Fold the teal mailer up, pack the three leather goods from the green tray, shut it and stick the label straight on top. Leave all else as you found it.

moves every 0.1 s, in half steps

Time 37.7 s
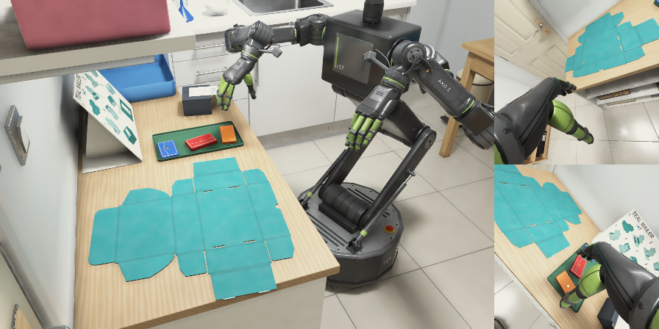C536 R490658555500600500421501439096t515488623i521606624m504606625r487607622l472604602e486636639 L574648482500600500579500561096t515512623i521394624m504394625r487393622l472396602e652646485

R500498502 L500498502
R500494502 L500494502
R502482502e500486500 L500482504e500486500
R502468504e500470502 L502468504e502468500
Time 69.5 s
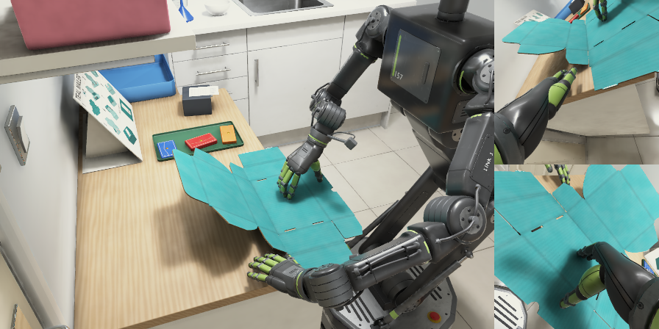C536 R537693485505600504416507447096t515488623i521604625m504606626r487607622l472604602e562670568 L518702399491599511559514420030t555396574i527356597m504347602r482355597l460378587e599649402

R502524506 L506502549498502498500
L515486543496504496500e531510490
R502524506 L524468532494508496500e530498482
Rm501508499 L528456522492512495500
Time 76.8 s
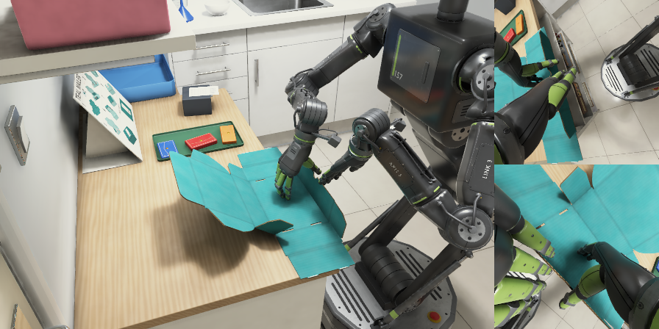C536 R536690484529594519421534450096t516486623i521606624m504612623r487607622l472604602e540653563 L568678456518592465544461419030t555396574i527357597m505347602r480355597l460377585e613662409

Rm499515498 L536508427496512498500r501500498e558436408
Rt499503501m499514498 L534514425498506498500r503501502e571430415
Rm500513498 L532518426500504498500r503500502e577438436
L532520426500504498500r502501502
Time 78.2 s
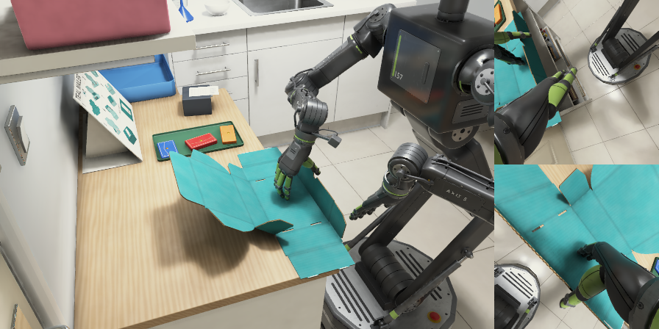C536 R535690484528594518420533450096t515488623i521606624m504609625r487607622l472604602e540653563 L581683427517591461536458417030t555396574i527357597m505347602r482356597l460377585e641638385

hold
Rt500504501m501507499
Rm501506499
Rt499504501
Rt499504501m501505500
hold
Rt500505501m501504501
L492500497500502500500
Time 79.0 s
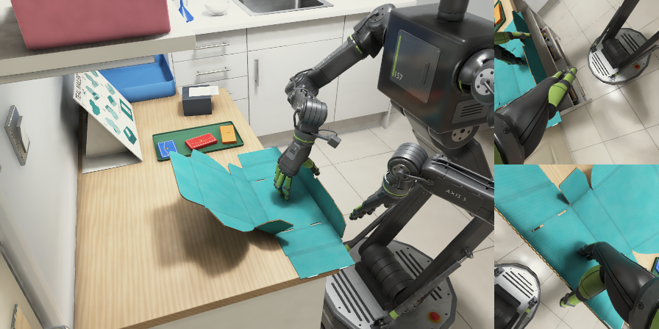C536 R535690484528594518420534450096t515490623i521606624m504609625r487607622l472604602e540653563 L581683427517591461536458417030t555396574i527357597m505347602r482356597l460377585e641638385

L477498486
Rt499502500m500503501 L460496479500502500500
L448494476500502500500
L441494479500504500500
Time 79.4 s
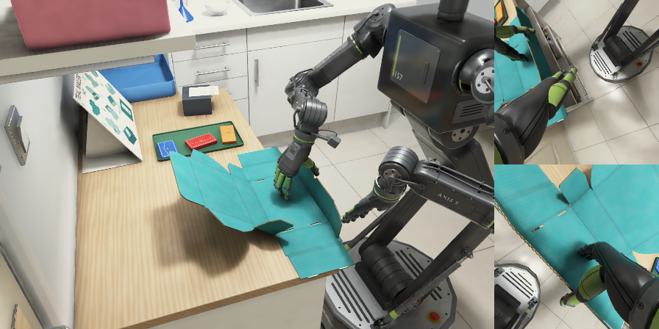C536 R535690484528594518420534450096t515491623i521606624m504608625r487607622l472604602e540653563 L576683424516591461535458416030t555396574i527357597m505347602r482356597l460377585e636640386

Rm500502501 L439492487500508500500
R505520508 L436492495498510500500
L436490501498510500500r499501501
Rm501502502 L437488505500510500500r498501501
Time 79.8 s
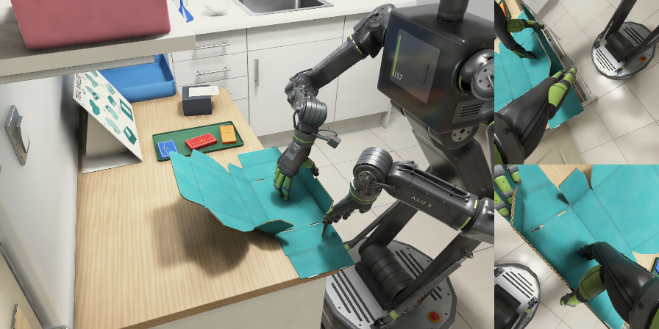C536 R535690484528594518420534450096t515492623i521606624m504608625r487607622l472604602e540653563 L561681421514591460529457414030t555396574i527357597m505347602r484356598l460377585e623643389

L439488509500510500500r498500501
L445490516500512502500r498500500
Rm501502501 L449494530500514502500r498498499
Rt500501500 L456500543500514500500r500498498
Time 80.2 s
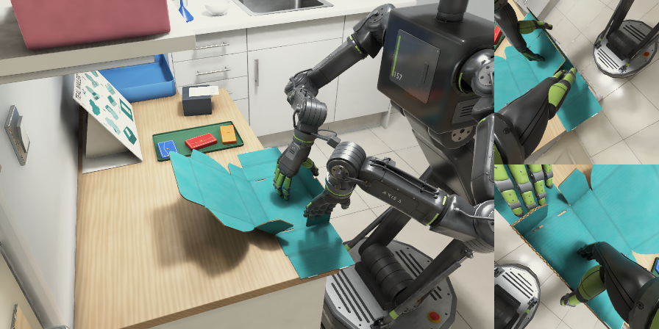C536 R535690484528594518420534450096t515492623i521606624m504607625r487607622l472604602e540653562 L550680423510591459522458412029t555396574i527357597m506348603r482357599l460377585e610645394

L456506547500514500500m498499498
Rm501502501 L464508547500512502500m498498498
Rt500501501 L484510553500512502500
L504508552500510500500m501500500
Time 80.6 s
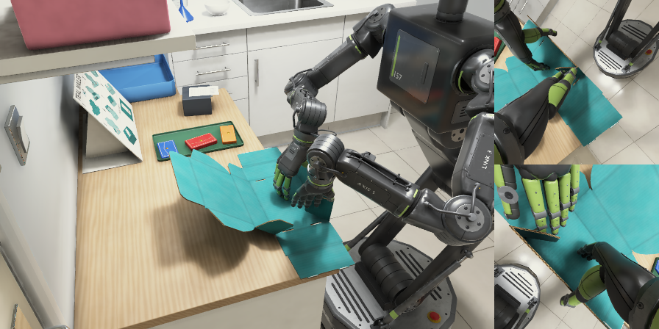C536 R535690484528594518420534450096t516491623i521606624m504607625r487607622l472604602e540653562 L541682435505591458512458410029t555396574i527358598m504346601r482355597l460377585e600647400

Rm500502502 L521506544500506500500m501501501
Rt500503500 L526498522i500498498
Rt500503500 L517478493502496500500e512484479
Rm500501501 L511454467506490500500e515464463
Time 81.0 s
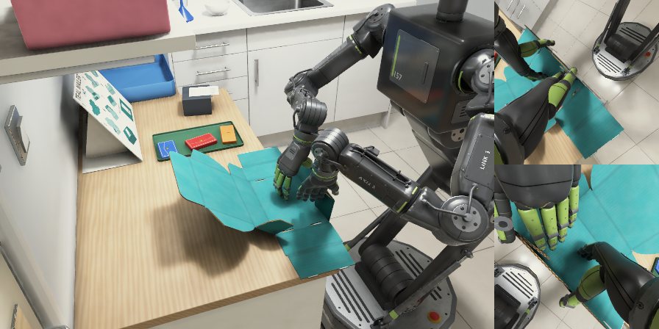C536 R535690484528594518420534450096t516489623i521606624m504607625r487607622l472604602e540653562 L545682440504591458510458410029t555396574i523358598m505347602r482355597l460377585e601647400

Rt499503501 L513432443510484501500i504499498e527466458
Rm500500501 L528442432516476503500i503499499e558480458
L559486439523466508500i501500500
L578524450527460510500
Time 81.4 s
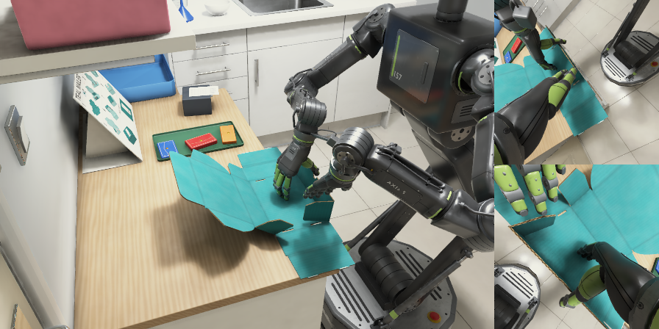C536 R535690484528594518420534450096t516489623i521606624m504607625r487607622l472604602e540653562 L552671427508595471529470409030t555396574i528355595m505347602r482355597l460377585e616642390

Rt498504501 L577538464525464510500i499501501
L568540473521470510500
Rt499503500m501500502 L560540481517474509500
Rt500502500 L547534488515478507500
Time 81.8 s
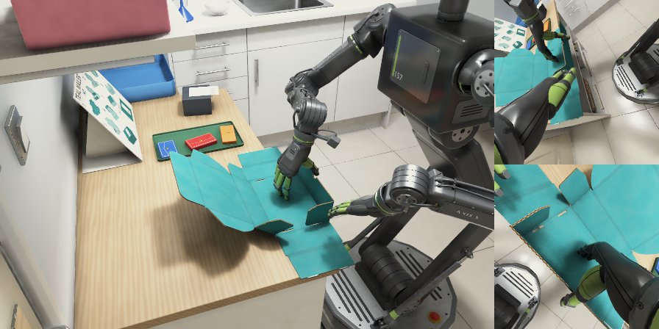C536 R535690484529594518420534450096t515490623i521606624m503607625r487607622l472604602e540653563 L568680421504599489552489416030t555396574i527356596m505347602r482355597l460377585e647635384

L539532491513482507500
Rm501499502 L537532491513482507500e564452499
L537532493513482507500e563474511
L540546503515478511500e577524542
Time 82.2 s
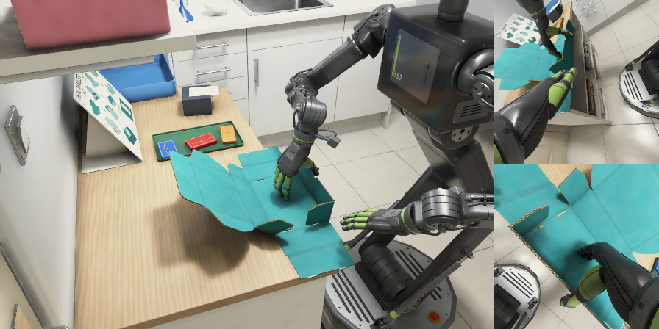C536 R535690484528594518420534450096t516491623i521606624m504607625r487607622l472604602e540653563 L575686419499600499563499422030t555396574i527356596m505347602r482355597l460377585e661625385

Rm501499502 L545566514519474516500e593556570
L549576518519470518500e597568594
L544578522516470519500e586568607
L532574521515474517500
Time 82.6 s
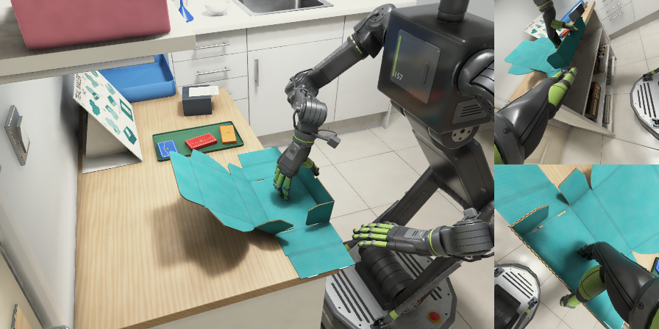C536 R535690484528594518420534450096t516491623i521606624m504607625r487607622l472604602e540653563 L585703423483598512577521440030t555396574i527356596m505347602r482355597l460377585e681639404

L515562515511484513500
Rm501498502 L499544508505494506500
Rm501497502 L496520504
L496504502500500500500
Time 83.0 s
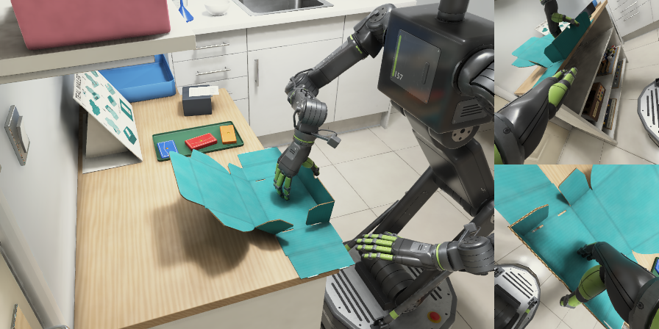C536 R535690484528594518420534450096t516491623i521606624m504608625r487607622l472604602e540653563 L587712425476596516580529447030t555396574i527356596m505347602r482355597l460377585e684646414

hold
Rm501497502
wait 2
Rm501496502 L500498502
hold
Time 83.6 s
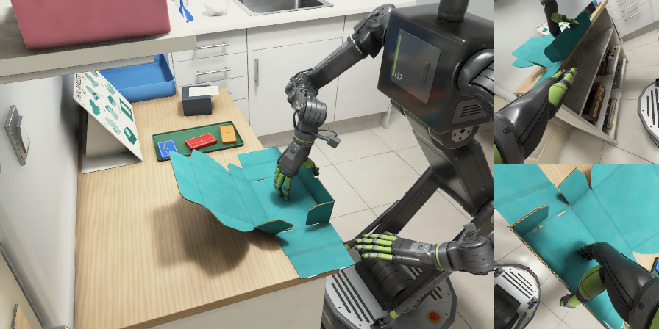C536 R535690484528594518420534450096t516491623i521606624m504607625r487607622l472604602e540653563 L587712425476596516580529447030t555396574i527356596m505347602r482355597l460377585e685646414

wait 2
Rm501496503
L498504500
L494520502502498502500
Rm501495502 L486534503504498504500
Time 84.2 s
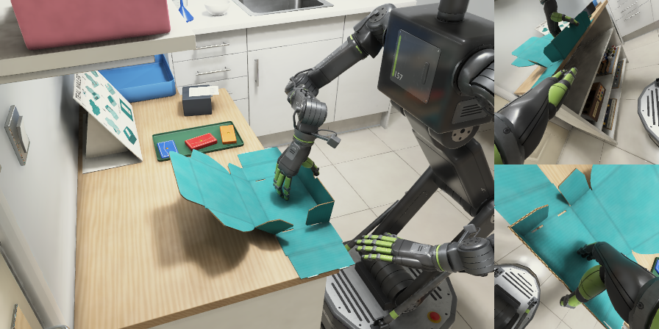C536 R535690484528594518420534450096t516491623i521606624m504607626r487607622l472604602e540653563 L587714425475595516580530448030t555396574i527356596m505347602r482355597l460377585e684648415

L470524502504498504500
Rt498502501 L456508496
L452500496
L454494496
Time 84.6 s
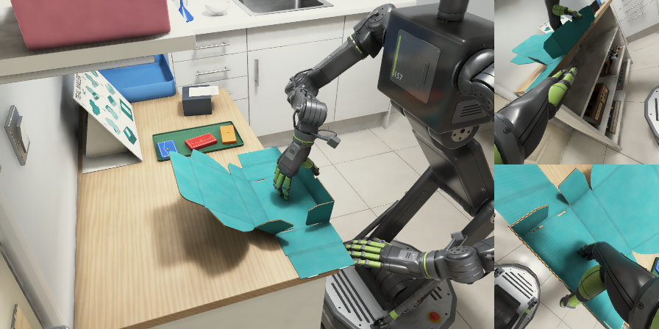C536 R535690484528594518420534450096t515489623i521606624m504607625r487607622l472604602e540653563 L580718425473595518580533449030t555396574i527356596m505347602r482355597l460377585e678654415

L462480497
L472466496498504500500
L479452490496516498500
L477444484495528494500
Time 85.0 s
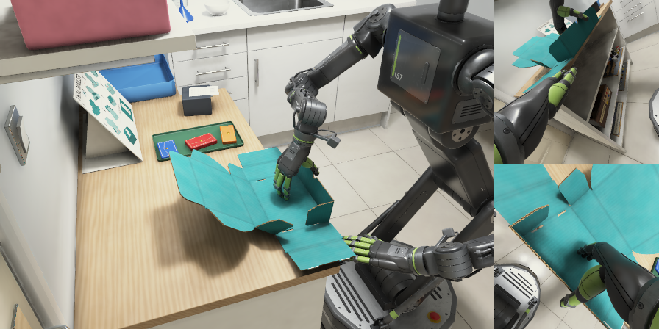C536 R535690484528594518420534450096t515489623i521606624m504607625r487607622l472604602e540653562 L573711423475595518577531445029t555396574i527356596m505347603r482355597l460377585e672653409

Rt500503500 L465442481493542491500m499499499
Rm501494502 L455444482491554491500
L449448488491558491500
Rt500502501 L446450500491554493500m499498498
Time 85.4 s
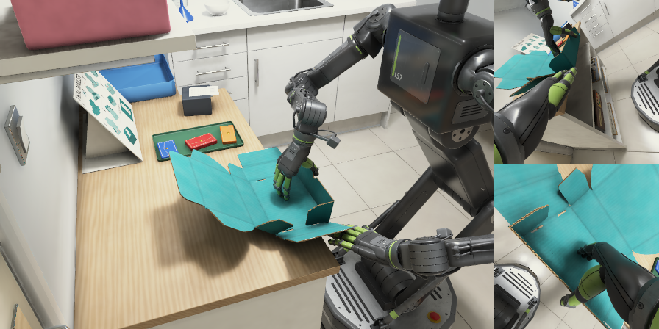C536 R535690484528594518420534450096t515491623i521606624m504607625r487607622l472604602e540653563 L566701419486597518557523421029t555396574i527357597m504348604r482355597l460377585e653649395

L450452520489540493500
L457456537486526495500m499499498
L468466546488514497500m499497496
L479478536490502497500
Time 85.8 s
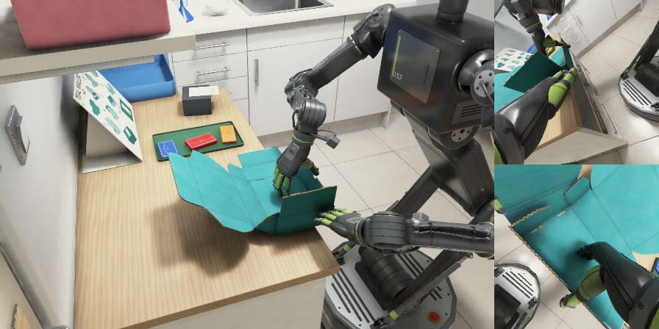C536 R535690484529594518420534450096t515489623i521606624m504606625r487607622l472604602e540653563 L556691425496599510533511406028t555396574i527356597m505351606r482355597l460377585e636650393

Rm500496503 L494496504496492498500m499495494
Rt500503501 L505508468500484500500m497495493
L501504434500470498500m498494492
Rt500503500 L491488413496458496500m498497495
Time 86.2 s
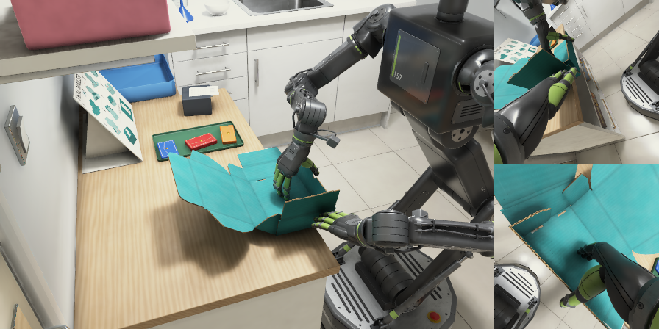C536 R535690484529594518420534450096t515489623i521606624m504606625r487607622l472604602e540653562 L556691421496600508541509409029t555396574i527356597m504347602r482355597l460377585e639648392

L473466408495452492500m499496495
L454452418499448486500m500500501
L434460445520444474500m501502504
L424474474543444465500
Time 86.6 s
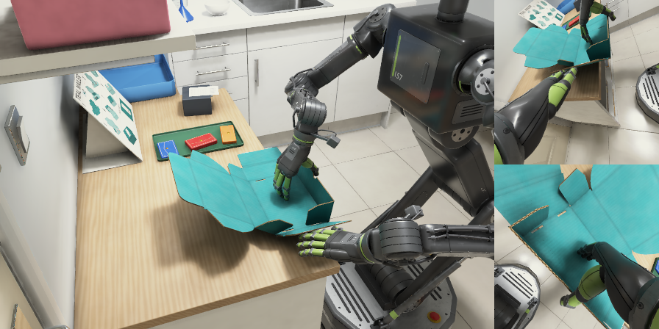C536 R535690484528594518420534450096t516491622i521606624m504606625r487607622l472604602e540653563 L547683401505599513577505436031t555396574i527356597m503344599r482355597l460377585e633644389

L422488496557448464500m501502503
L425498508563452465500
L429502514565454465500
Rm501497502 L433504515565454465500
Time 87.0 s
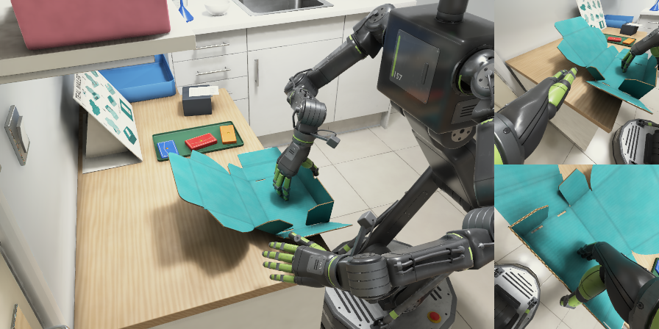C536 R534690484528594518420534450096t516491622i521606624m504606626r487607622l472604602e540653563 L530681403516577561596503472030t555396574i527356597m504346602r482355597l460377585e613648395

Rt499502501 L435504513565454465500
L439504513559456469500
Rt499502501 L455504512544466475500
L473504510529478484500
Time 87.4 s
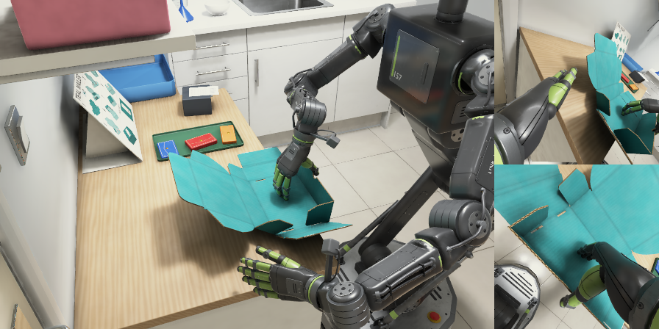C536 R534690484528594518420534450096t516489622i521606624m504606626r487607622l472604602e540653563 L517681407505540592599486500030t555396574i527356597m504346602r482355597l460377585e601649401

Rm500498501 L488500505515488493500
hold
hold
Rt499504501
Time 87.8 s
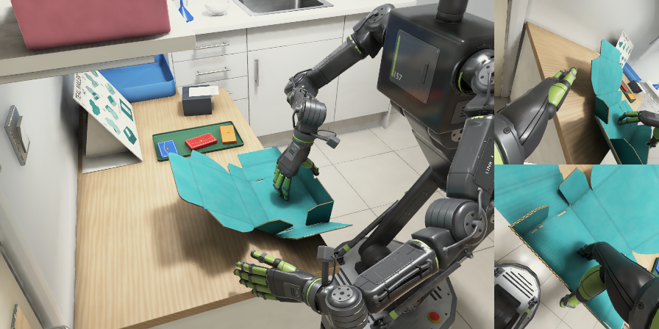C536 R535690484529594518420534450096t515489623i521606624m504606625r487607622l472604602e540653562 L515681407502533594598483504030t555396574i527356597m504346602r482355597l460377585e601650402

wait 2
L502498502
hold
Rt499502500 L502498502
Rm501497502
Rt500502501m501497503
Rt500502501
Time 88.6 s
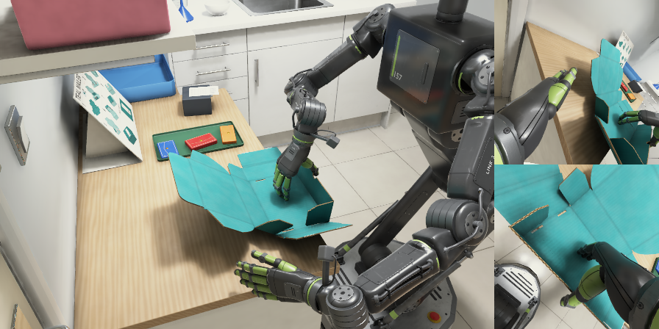C536 R535690484529594518420534450096t515490623i521606624m504606625r487607622l472604602e540653562 L516681407502533594598483504030t555396574i527356597m504346602r482355597l460377585e601650402

hold
hold
Rt499503500m501498502
hold
hold
Rt500502501
Rt500502501
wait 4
Lt502501501i500501502
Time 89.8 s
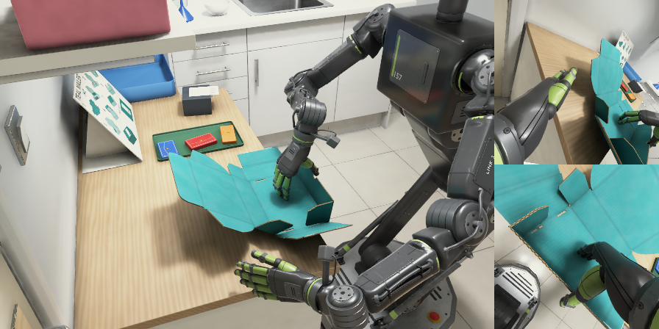C536 R535690484528594518420534450096t516490623i521606624m504606625r487607622l472604602e540653562 L516681407502533594598483504030t556396574i527356597m504346602r482355597l460377585e601650402

Lt517516510i498509510m500505505r500502502
Rm500499502 Lt522544528i496520518m500517514r502510510l502502503
Lt503572543i496527521m500533520r503520516l505508509
Lt461588540i497524515m500533515r504525517l509516515
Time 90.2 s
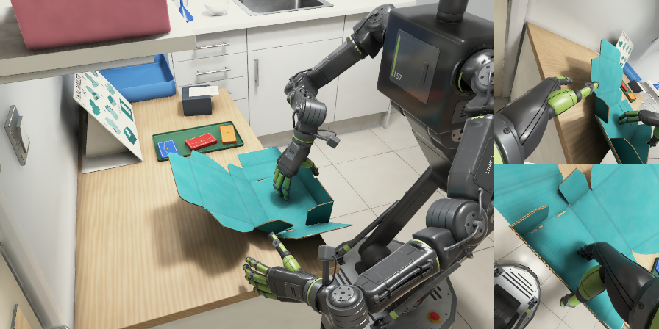C536 R535690484528594518420534450096t515490623i521606624m504606625r487607622l472604602e540653562 L516681407502533594598483504062t572453611i523380617m504373620r485371611l464383592e601650402

Rt499502500 Lt446571522i498515508m500528508r503521511l509516514
Lt455543504i499510504r502515507l506509507
Rt499502500 Lt478520497r501511504l503504503
Lt489508498
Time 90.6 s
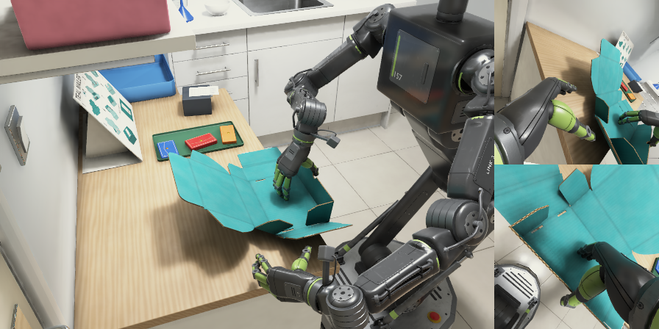C536 R535690484528594518420534450096t515491623i521606624m504606625r487607622l472604602e540653562 L516681407502533594598483504096t520510624i521397625m504393625r487390621l471395602e601650402

Rm501499501
hold
hold
hold
Rt500501500 L488506523
